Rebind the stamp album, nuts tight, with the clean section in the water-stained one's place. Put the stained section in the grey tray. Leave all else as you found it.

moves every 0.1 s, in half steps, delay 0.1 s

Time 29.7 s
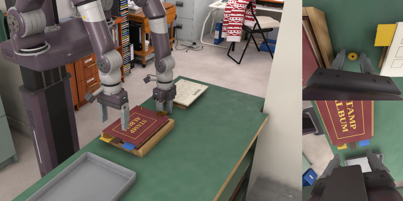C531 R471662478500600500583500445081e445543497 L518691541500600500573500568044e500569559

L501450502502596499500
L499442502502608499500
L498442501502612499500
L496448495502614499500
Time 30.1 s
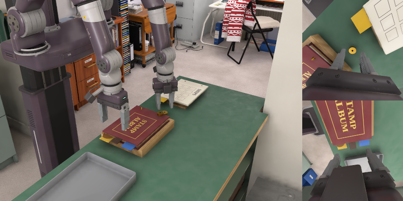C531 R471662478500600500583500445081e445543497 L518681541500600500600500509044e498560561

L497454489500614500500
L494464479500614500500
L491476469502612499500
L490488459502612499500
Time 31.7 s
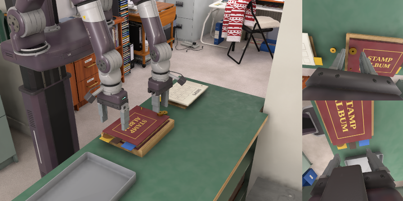C531 R471662478500600500583500445081e445543497 L512671519500600501438501422044e489557552

L498524501498500499494
L500530500500500500500
L501528502500500500462
L499516502
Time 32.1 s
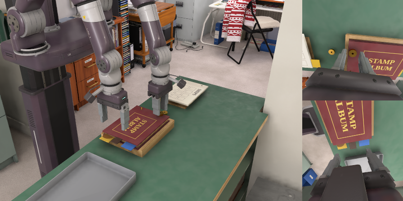C531 R471662478500600500583500445081e445543497 L512675519500600500438500422038e489561551

hold
hold
L499510502501490502500
L499510504501450502500
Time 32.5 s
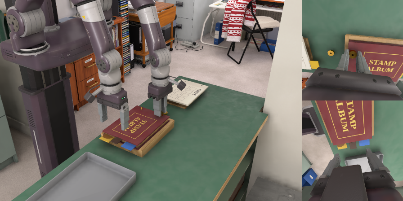C531 R471662478500600500583500445081e445543497 L512676519500600500438500422024e489561551

L499508504500406500500
L499508504500384500500
L499508502500380500500
L499508502500380500500
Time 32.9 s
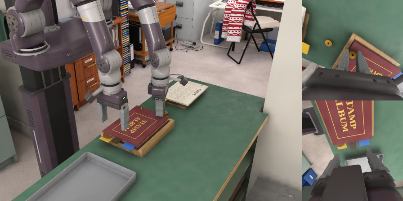C531 R471662478500600500583500445081e445543497 L512676519500600500490500400025e490562551

L499508502498380501500
L499508502498380501500
L499508502498380501500
L499508502500380500500
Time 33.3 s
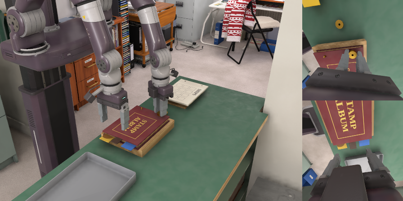C531 R471662478500600500583500445081e445543497 L512676519500600501563500422025e489562551

L499508502500380500500
L499508502498380501500
L499508502498380501500
L499508502500380500500
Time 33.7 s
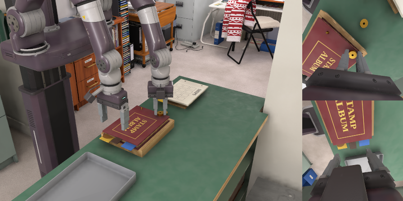C531 R471662478500600500583500445081e445543497 L512676519500600501599500510025e489562551

L501508502500380500500
L501508502500380500500
L501508502498380501500
L501508502498380501500
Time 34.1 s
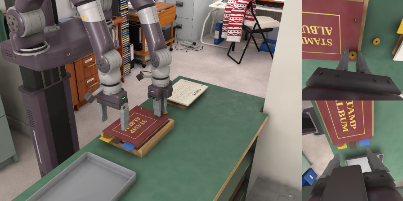C531 R471662478500600500583500445081e445543497 L512676519500600501555499583025e490562551

L501508502500380500500
L501508502500380500500
L501508502500380500500
L501508504498380501500
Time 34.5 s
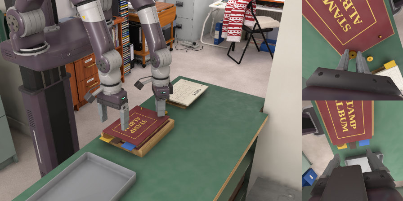C531 R471662478500600500583500445081e445543497 L512676519499600501481499598025e490562551

L501508504499380498500
L499508504500380500500
L499508504500382500500
L499508504500396500500
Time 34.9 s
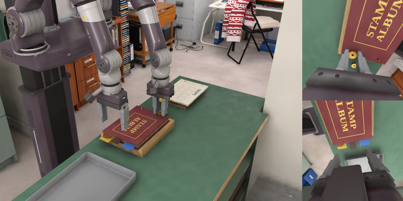C531 R471662478500600500583500445081e445543497 L512676519499600500407499538025e490562551

L499508504500412500500
L499508504500436500500
L499508504500458500513
L499508504500478500500
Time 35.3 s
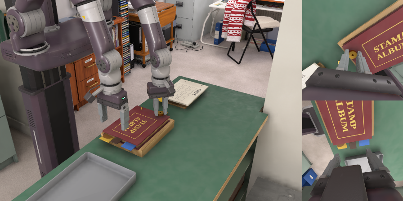C531 R471662478500600500583500445081e445543497 L512676519500600500403500474025e489562551

hold
hold
L497496503499508498500
L497496503500548500500
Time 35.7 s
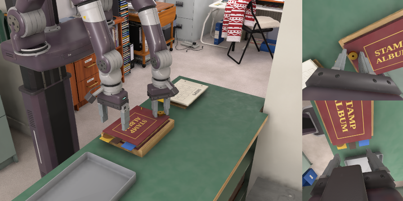C531 R471662478500600500583500445081e445543497 L513678519500600500406500465038e490563551

L499498502500592500500
L500500500500614500500
L500500500500618500500
L499498502500618500500
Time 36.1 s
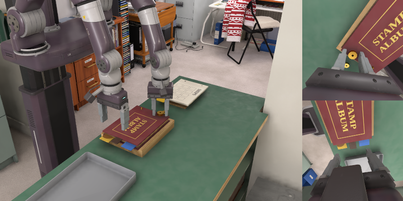C531 R471662478500600500583500445081e445543497 L512677519500600500402500521038e490563551

L499498502500620500500
L499498502500620500500
L499498502500618500500
L499498502500618500500
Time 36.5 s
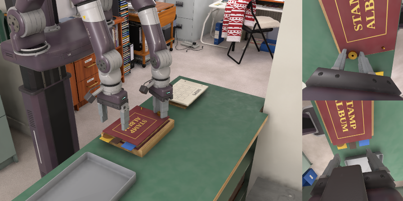C531 R471662478500600500583500445081e445543497 L512677519499600500455499589038e490563551

L499500502500618500500
L499500502499620498500
L499498502499620498500
L499498502502618499500
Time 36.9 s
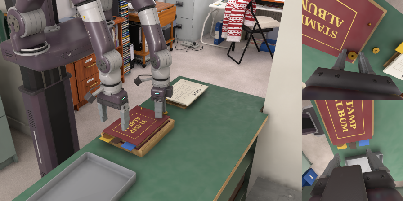C531 R471662478500600500583500445081e445543497 L512677519500600500541500591038e489563551

L499498502502618499500
L498498501500618500500
L499498502500618500500
L501498502500618500500
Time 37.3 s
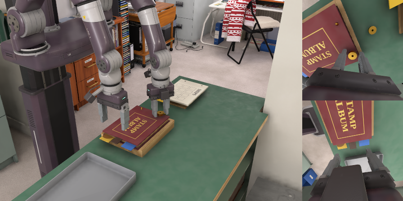C531 R471662478500600500583500445081e445543497 L512677519500600501593500537038e489563551

L501498502500620500500
L499498502499620498500
L499500502499618498500
L498498501500618500500
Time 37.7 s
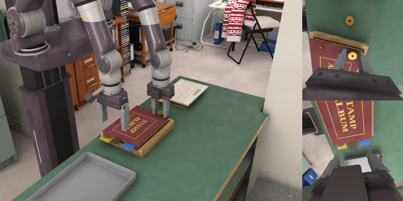C531 R471662478500600500583500445081e445543497 L512677519500600500581500442038e489563551

L498498501502618499500
L501498502499618498500
L501498502500618500500
L499498502500620500500
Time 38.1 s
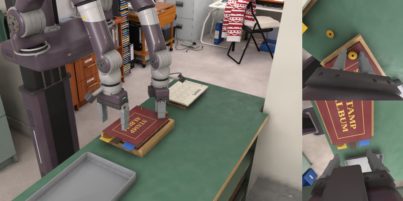C531 R471662478500600500583500445081e445543497 L512677519500600500507500400038e489563551

L499498502500610500462
L499498502499568498500
L498498501499524498500
L499498502500504500500
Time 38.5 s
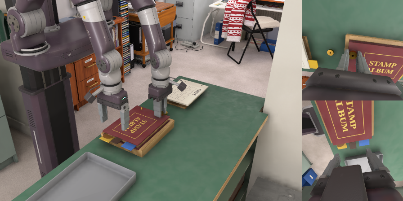C531 R471662478500600500583500445081e445543497 L512677519500600500438500422024e489563551

hold
hold
L499498502500450500500
L499498502500400500500
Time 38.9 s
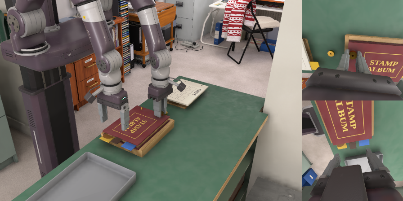C531 R471662478500600500583500445081e445543497 L512677519500600500440500420023e489562551

L499498502498382501500
L499498502498382501500
L499498502498382501500
L499498502498380501500
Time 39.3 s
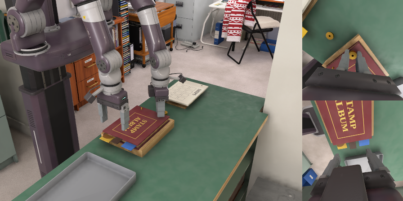C531 R471662478500600500583500445081e445543497 L512677519500600501522501402023e489563551

L499498502498380501500
L499498502498382501500
L499498502498382501500
L499498502500380500500
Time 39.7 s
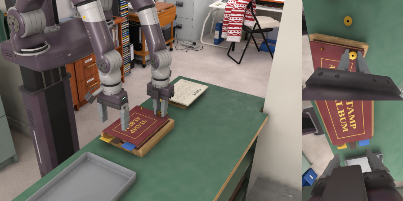C531 R471662478500600500583500445081e445543497 L512677519500600501584500446023e489563551

L499498502500380500500
L499498502498382501500
L499498502498382501500
L499498502498380501500
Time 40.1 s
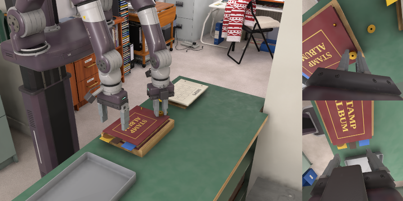C531 R471662478500600500583500445081e445543497 L512677519500600501591500541023e489563551

L499498502498380501500
L499498502498382501500
L498498501498380501500
L498498501498380501500
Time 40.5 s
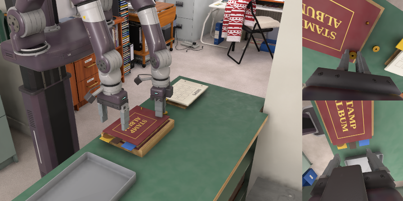C531 R471662478500600500583500445081e445543497 L512677519500600501525499597023e489563551

L498498501498382501500
L498498501498382501500
L498498501498380501500
L498498501498380501500
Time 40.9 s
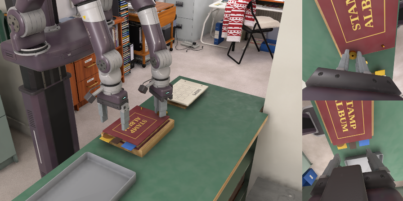C531 R471662478500600500583500445081e445543497 L512677519499600501441499581023e489563551

L498498501498382499500
L498498501498384499500
L498498501498396499500
L498498501498414501500
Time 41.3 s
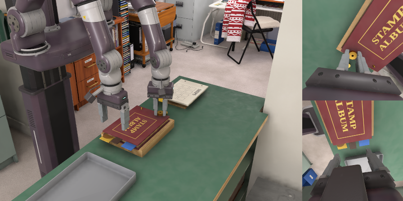C531 R471662478500600500583500445081e445543497 L512677519500600500400500507023e489563551

L498498501500438500500
L498498501500458500515
L498498501500478500500
hold
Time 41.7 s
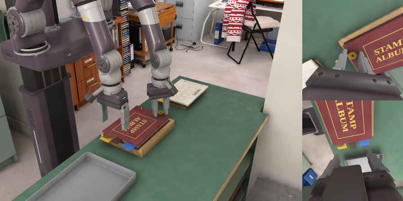C531 R471662478500600500583500445081e445543497 L512677519500600500406500466038e489563551

hold
L499498502500510500500
L499500502500550500500
L499500502500594500500
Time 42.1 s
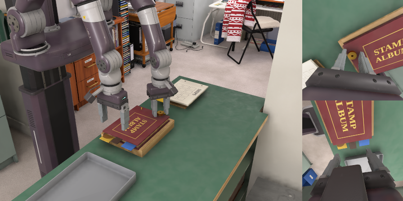C531 R471662478500600500583500445081e445543497 L512677519500600501406500467038e489563551

L501498502500614500500
L501498502500618500500
L499498502500618500500
L499498502500618500500
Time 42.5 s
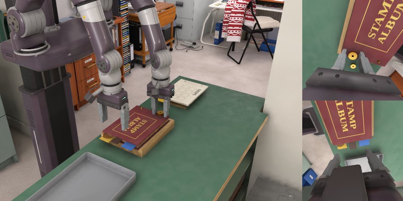C531 R471662478500600500583500445081e445543497 L512677519500600501415499552038e489563551

L499498502500618500500
L499498502500618500500
L499498502500618500500
L499498502500618500500
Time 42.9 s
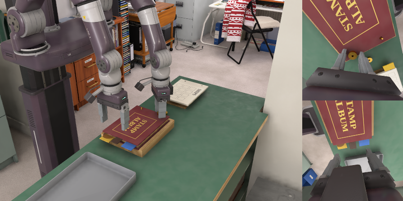C531 R471662478500600500583500445081e445543497 L512677519500600500486499599038e489563551

L499498502500620500500
L499498502500618500500
L501498502500618500500
L501498502500618500500
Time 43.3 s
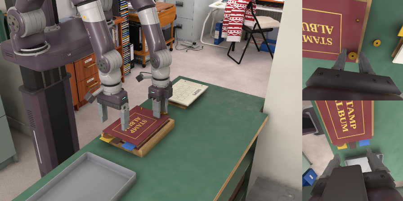C531 R471662478500600500583500445081e445543497 L512677519499600500560500580038e489563552

L499498502501618498500
L499498502501620498500
L498498501500620500500
L498498501500618500500
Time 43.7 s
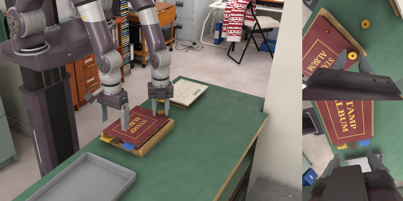C531 R471662478500600500583500445081e445543497 L512677519500600501600500493038e489563551

L499498502500618500500
L499498502500618500500
L501498502500618500500
L499498502499620498500
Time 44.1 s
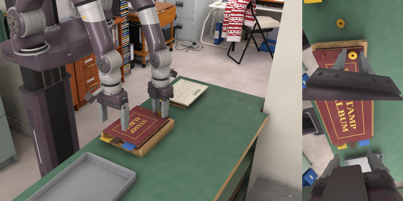C531 R471662478500600500583500445081e445543497 L512677519500600500558501419038e489563552

L499498502499618498500
L498498501500618500500
L500500500500618500500
L501500502499610498462
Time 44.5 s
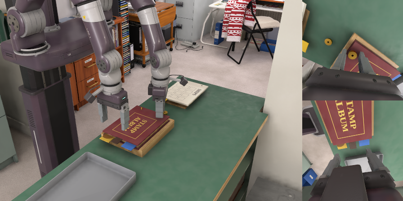C531 R471662478500600500583500445081e445543497 L512677519500600500473500404038e489563552

L499498502499570498500
L499496502500526500500
hold
hold
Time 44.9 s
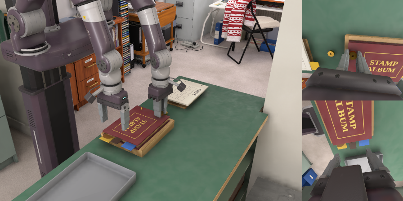C531 R471662478500600500583500445081e445543497 L512677519500600500436500423024e489563552

hold
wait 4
L499496502500450500500
L499496502500402500500
L499496502500382500500
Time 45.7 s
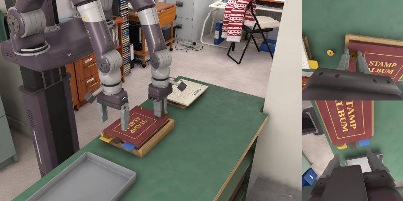C531 R471662478500600500583500445081e445543497 L512677519500600500440500420023e489563552

L499496502500380500500
L499496502500380500500
L499496502498382501500
L499496502498382501500
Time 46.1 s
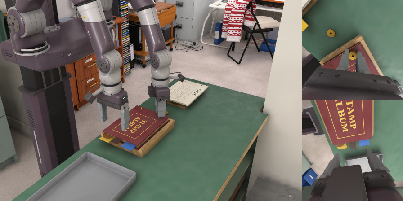C531 R471662478500600500583500445081e445543497 L512677519500600501533501406023e489563552

L499496502500380500500
L499496502500380500500
L499496502500382500500
L498496501500382500500
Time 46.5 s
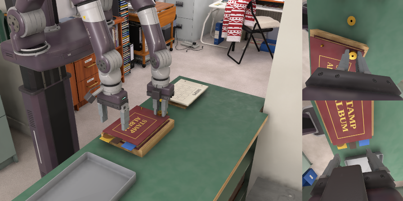C531 R471662478500600500583500445081e445543497 L512677519500600501590501456023e489563552

L498496501498380501500
L499496502498380501500
L499496502500380500500
L499496502500382500500
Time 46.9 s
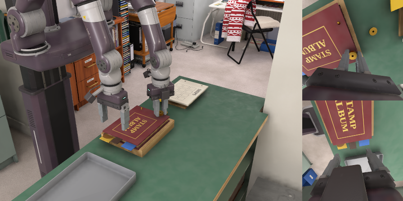C531 R471662478500600500583500445081e445543497 L512677519500600501586500552023e489563552

L499496502500382500500
L501496502498382501500
L500496500498380501500
L500496500500380500500
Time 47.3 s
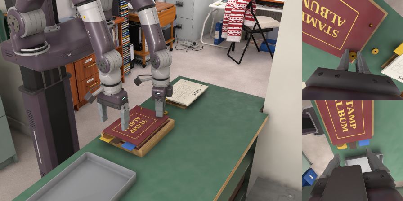C531 R471662478500600500583500445081e445543497 L512677519499600501515499599023e489563552

L499496502500382500500
L499496502499382498500
L499496502499380498500
L499496502498380501500
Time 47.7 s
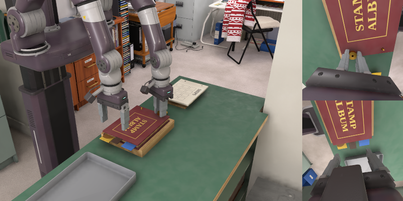C531 R471662478500600500583500445081e445543497 L512677519500600501432499573023e489563552

L499496502498384501500
L499496502500398500500
L499496502500414500500
L499496502499436498500
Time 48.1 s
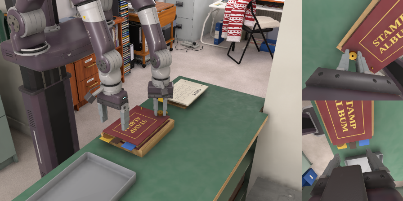C531 R471662478500600500583500445081e445543497 L512677519499600500400499507023e489563552

L499496502499458498515
L499496502500480500500
hold
hold
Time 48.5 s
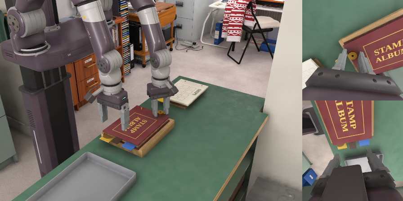C531 R471662478500600500583500445081e445543497 L512677519500600500406500465038e489562552

L499498502500508500500
L498498501500550500500
L499498502500594500500
L499498502500614500500
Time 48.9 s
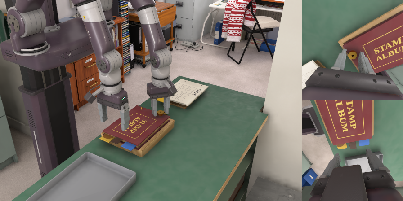C531 R471662478500600500583500445081e445543497 L512677519500600500402500479038e489562552

L499498502500618500500
L499498502500620500500
L499500502500618500500
L501498502500618500500
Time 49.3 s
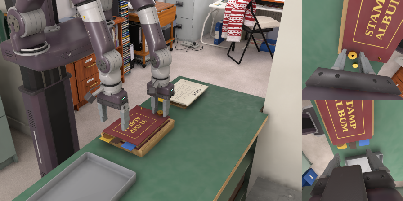C531 R471662478500600500583500445081e445543497 L512677519500600501421499562038e489562552

L501498502500618500500
L498498501500618500500
L499498502500618500500
L499498502500618500500
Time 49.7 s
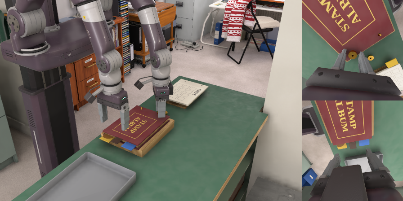C531 R471662478500600500583500445081e445543497 L512677519499600501497499600038e489563552

L499498502500618500500
L499498502500620500500
L499498502500610500462
L499498502499570498500
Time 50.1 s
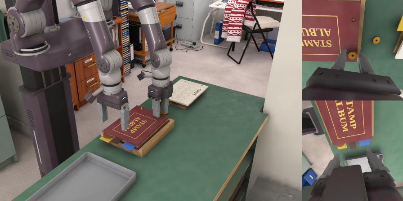C531 R471662478500600500583500445081e445543497 L512677519499600500568500573038e489562552

hold
L499498502500504500500
L498498501500492500500
L498498501500450500500
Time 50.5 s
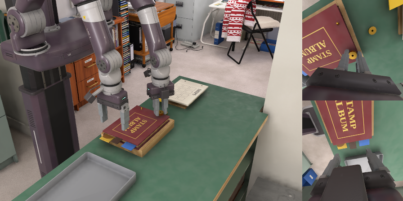C531 R471662478500600500583500445081e445543497 L512677519500600500592500539024e489562552

L498498501500406500500
L498498501500386500500
L499498502500382500500
L499498502498382501500
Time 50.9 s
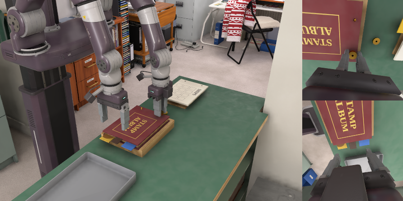C531 R471662478500600500583500445081e445543497 L512677519500600501565500576024e489562552

L499498502498382501500
L499498502498382501500
L499498502498382501500
L499498502500380500500
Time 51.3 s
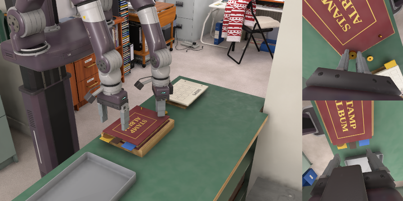C531 R471662478500600500583500445081e445543497 L512676519500600501482499598024e489562552

L499498502500380500500
L499498502498382501500
L501498502498382501500
L500498500500382500500
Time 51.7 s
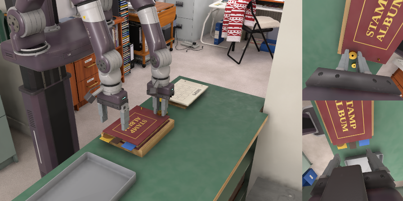C531 R471662478500600500583500445081e445543497 L512676519499600500408499539024e489562552

L498498501500390500500
L499490502500430500500
L499480502500474500500
hold
